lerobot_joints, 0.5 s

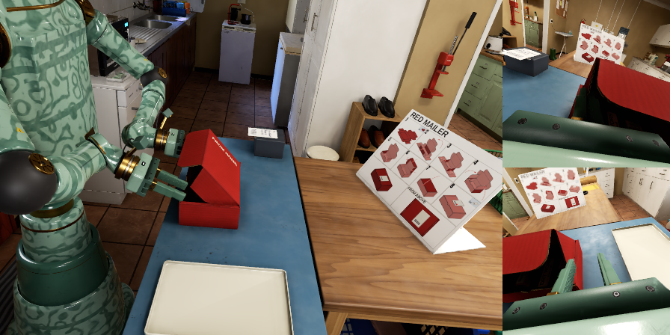R joints 61 46 -110 130 11 -104 135, 420 -171 139, 91 3 -41, 5 -100 4, 41. L joints 49 26 -102 107 -1 -115 148, 457 93 124, 99 8 -14, 9 -99 7, 2. Torso joints 471. Base. Camera 522 -878 628, 8 86 -50, 99 -2 12
{"right_j1.pos": 61.0, "right_j2.pos": 46.4, "right_j3.pos": -110.0, "right_j4.pos": 130.1, "right_j5.pos": 11.0, "right_j6.pos": -103.9, "right_j7.pos": 134.8, "right_grip.pos": 37, "left_j1.pos": 48.5, "left_j2.pos": 25.9, "left_j3.pos": -102.0, "left_j4.pos": 107.0, "left_j5.pos": -0.6, "left_j6.pos": -115.4, "left_j7.pos": 147.5, "left_grip.pos": 2, "t1.pos": 471.1, "forward.pos": 0.0, "left.pos": 0.0, "turn_left.pos": 0.0}

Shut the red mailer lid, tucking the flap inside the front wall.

{"right_j1.pos": 97.8, "right_j2.pos": 54.4, "right_j3.pos": -123.9, "right_j4.pos": 129.0, "right_j5.pos": 50.6, "right_j6.pos": -59.7, "right_j7.pos": 66.4, "right_grip.pos": 71, "left_j1.pos": 48.4, "left_j2.pos": 25.7, "left_j3.pos": -102.1, "left_j4.pos": 106.7, "left_j5.pos": -0.5, "left_j6.pos": -115.3, "left_j7.pos": 147.5, "left_grip.pos": 0, "t1.pos": 472.4, "forward.pos": 0.0, "left.pos": 0.0, "turn_left.pos": 0.0}
